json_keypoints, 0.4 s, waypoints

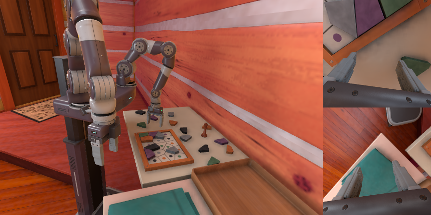R 308 -383 251, -1 0 -100, 1 100 0, 65. L 247 231 59, 0 -2 -100, -99 12 0, 86. Base. Camera 608 -771 614, -28 88 -38, 94 32 5
{"right": {"points": [308.7, -383.0, 370.9, 307.2, -425.1, 250.7, 307.9, -340.1, 251.0]}, "left": {"points": [246.9, 233.1, 178.8, 194.4, 237.5, 58.6, 299.7, 224.9, 59.0]}, "base": [0.0, 0.0, 0.000]}

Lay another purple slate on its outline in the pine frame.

{"right": {"points": [307.9, -381.9, 371.3, 306.7, -424.2, 251.3, 307.4, -339.2, 251.4]}, "left": {"points": [188.3, 380.6, 176.6, 141.3, 404.8, 56.6, 235.1, 355.4, 56.7]}, "base": [-0.2, -0.2, 0.000]}
